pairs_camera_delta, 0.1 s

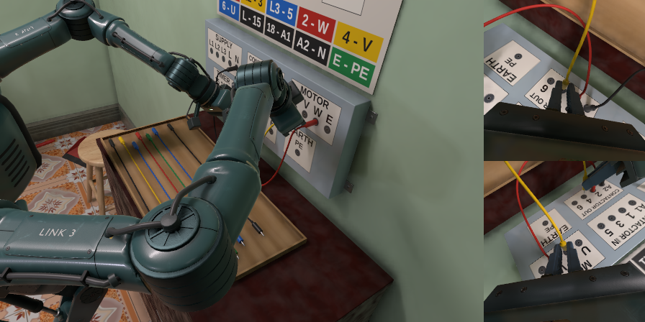R 101 -93 719, 36 13 92, -47 -83 30, 11. L 15 -93 878, 72 49 49, -50 -13 86, 11. Base. Camera 1465, 5 -79 -62

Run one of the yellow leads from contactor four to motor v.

R: position x=+1 y=-1 z=+1 grip=-11 | L: position x=+1 y=+0 z=+1 rotation rx=+0.0 ry=+0.4 rz=+0.3 grip=-11 | base forward=+0 left=+0 turn_left=+0.0
